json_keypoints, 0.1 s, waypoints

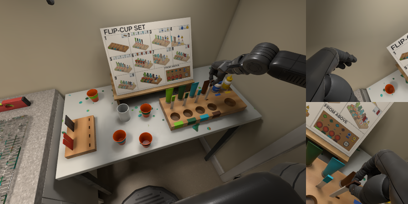R 439 -419 187, 6 1 -100, 100 -1 6, 0, tips 16 41 124, 17 55 125, 7 45 63, -11 43 56, -22 42 51. L 582 91 513, 0 0 -100, -100 0 0, 96, tips 15 12 123, 21 -106 124, 4 -106 125, -13 -107 122, -28 -104 102. Base. Head -17 50. Camera 70 -25 616, 61 -19 -77, -29 -96 0
{"right": {"points": [431.7, -420.2, 307.1, 429.0, -419.0, 186.8, 449.0, -419.2, 188.0], "thumb": [15.6, 41.2, 123.7], "index": [16.9, 55.0, 124.8], "middle": [6.8, 44.9, 62.7], "ring": [-10.5, 43.3, 55.7], "little": [-22.0, 41.6, 51.2]}, "left": {"points": [582.4, 91.3, 633.0, 524.4, 91.3, 513.0, 640.4, 91.4, 513.0], "thumb": [15.1, 12.0, 123.1], "index": [21.1, -105.6, 124.2], "middle": [4.0, -106.2, 125.3], "ring": [-12.5, -106.9, 121.5], "little": [-28.1, -104.4, 102.2]}, "base": [0.0, 0.0, 0.000], "head": [-0.298, 0.872]}

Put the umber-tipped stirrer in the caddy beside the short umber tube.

{"right": {"points": [443.8, -444.8, 294.0, 441.5, -443.7, 173.6, 461.3, -445.8, 174.8], "thumb": [16.5, 50.5, 120.4], "index": [18.1, 46.1, 121.6], "middle": [6.8, 45.0, 62.6], "ring": [-10.3, 42.8, 55.8], "little": [-21.5, 41.5, 51.2]}, "left": {"points": [582.4, 91.8, 633.0, 524.3, 91.9, 513.1, 640.3, 92.0, 513.0]}, "base": [-0.1, 0.0, -0.001], "head": [-0.297, 0.870]}
